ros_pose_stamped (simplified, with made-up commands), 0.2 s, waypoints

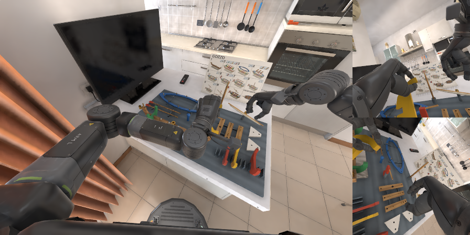R 452 -319 1114, 0 0 -100, 95 32 0, 24, tips 15 27 124, 23 67 126, 6 67 125, -10 40 66, -22 39 59. L 439 -152 1164, 68 -48 -55, -61 4 -79, 4, tips 16 -33 124, 16 -58 126, 7 -45 63, -10 -43 56, -22 -42 51. Base. Head 3 47. Camera 71 1 1481, 68 4 -73, 5 -100 0
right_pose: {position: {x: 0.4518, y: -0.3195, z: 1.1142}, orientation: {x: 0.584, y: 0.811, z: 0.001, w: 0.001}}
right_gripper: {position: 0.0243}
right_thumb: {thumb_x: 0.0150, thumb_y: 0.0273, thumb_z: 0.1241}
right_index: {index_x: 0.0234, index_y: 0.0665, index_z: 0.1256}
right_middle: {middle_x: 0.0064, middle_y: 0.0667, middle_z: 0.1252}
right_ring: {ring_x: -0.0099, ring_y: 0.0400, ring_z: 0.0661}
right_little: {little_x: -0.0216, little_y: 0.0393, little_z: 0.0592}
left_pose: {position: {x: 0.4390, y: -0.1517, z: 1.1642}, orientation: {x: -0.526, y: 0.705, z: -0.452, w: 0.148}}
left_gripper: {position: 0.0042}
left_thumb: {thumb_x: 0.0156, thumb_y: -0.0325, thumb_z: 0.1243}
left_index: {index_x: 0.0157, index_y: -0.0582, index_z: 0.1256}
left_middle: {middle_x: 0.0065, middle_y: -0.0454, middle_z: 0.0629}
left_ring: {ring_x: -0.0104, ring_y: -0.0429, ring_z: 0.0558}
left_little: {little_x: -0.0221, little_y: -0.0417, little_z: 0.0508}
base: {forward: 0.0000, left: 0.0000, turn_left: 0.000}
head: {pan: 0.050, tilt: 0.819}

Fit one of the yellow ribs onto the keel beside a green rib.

right_pose: {position: {x: 0.4512, y: -0.3197, z: 1.1141}, orientation: {x: 0.583, y: 0.812, z: -0.002, w: 0.001}}
right_gripper: {position: 0.0244}
right_thumb: {thumb_x: 0.0150, thumb_y: 0.0280, thumb_z: 0.1242}
right_index: {index_x: 0.0234, index_y: 0.0666, index_z: 0.1256}
right_middle: {middle_x: 0.0064, middle_y: 0.0668, middle_z: 0.1251}
right_ring: {ring_x: -0.0102, ring_y: 0.0401, ring_z: 0.0655}
right_little: {little_x: -0.0214, little_y: 0.0392, little_z: 0.0591}
left_pose: {position: {x: 0.5012, y: -0.0800, z: 1.2041}, orientation: {x: -0.483, y: 0.664, z: -0.520, w: 0.236}}
left_gripper: {position: 0.0006}
left_thumb: {thumb_x: 0.0167, thumb_y: -0.0417, thumb_z: 0.1217}
left_index: {index_x: 0.0166, index_y: -0.0508, index_z: 0.1222}
left_middle: {middle_x: 0.0065, middle_y: -0.0453, middle_z: 0.0627}
left_ring: {ring_x: -0.0097, ring_y: -0.0418, ring_z: 0.0565}
left_little: {little_x: -0.0218, little_y: -0.0420, little_z: 0.0503}
base: {forward: 0.0004, left: 0.0000, turn_left: 0.000}
head: {pan: 0.048, tilt: 0.818}
